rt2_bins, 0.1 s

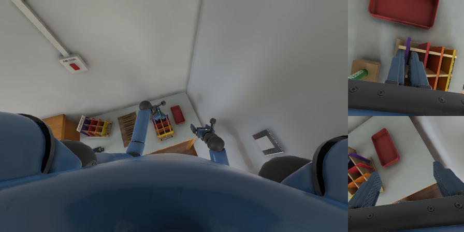R 376 -143 204, 66 19 -73, 10 -98 -16, 94. L 478 115 114, 18 -39 -90, -91 -41 0, 13. Base. Camera 92 4 924, 44 3 -90, 7 -100 0

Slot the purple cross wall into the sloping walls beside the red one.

0 128 128 128 128 128 128 0 128 129 137 128 128 128 112 128 128 128
